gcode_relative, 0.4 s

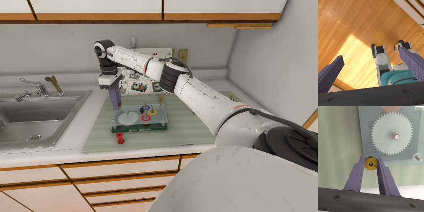R 615 -354 81, 0 0 -100, -51 86 0, 27. L 319 192 244, 0 0 -100, 0 -100 0, 128. Base. Head -51 35. Camera 125 -69 445, 51 -64 -57, -78 -62 0

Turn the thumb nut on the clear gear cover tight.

T1 G91 G1 X0.0 Y0.0 Z0.0 A0.0 B0.0 C-0.2 S42.2
